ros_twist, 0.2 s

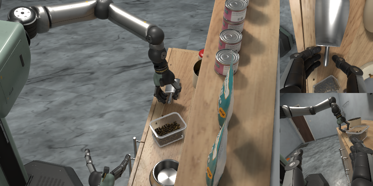R 511 -139 129, -12 99 -7, 97 10 -23, 126, tips 0 -75 145, 23 74 147, 0 74 147, -23 74 147. L 663 292 30, 25 -12 -96, 97 6 25, 30, tips 0 25 145, 23 -23 146, 0 -23 146, -23 -22 146. Camera 905 -1042 1531, -18 65 -74, 97 24 -3

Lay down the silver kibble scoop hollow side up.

right_twist: {linear: {x: 0.000, y: 0.000, z: 0.000}, angular: {x: 0.00, y: 0.00, z: 0.00}}
right_gripper: {position: 0.126}
right_thumb: {thumb_x: 0.000, thumb_y: 0.000, thumb_z: 0.000}
right_index: {index_x: 0.000, index_y: 0.000, index_z: 0.000}
right_middle: {middle_x: 0.000, middle_y: 0.000, middle_z: 0.000}
right_ring: {ring_x: 0.000, ring_y: 0.000, ring_z: 0.000}
left_twist: {linear: {x: -0.003, y: 0.001, z: 0.008}, angular: {x: 0.00, y: 0.00, z: 0.00}}
left_gripper: {position: 0.031}
left_thumb: {thumb_x: 0.000, thumb_y: 0.000, thumb_z: 0.000}
left_index: {index_x: 0.000, index_y: -0.007, index_z: 0.000}
left_middle: {middle_x: 0.000, middle_y: -0.005, middle_z: 0.000}
left_ring: {ring_x: 0.000, ring_y: -0.006, ring_z: 0.000}
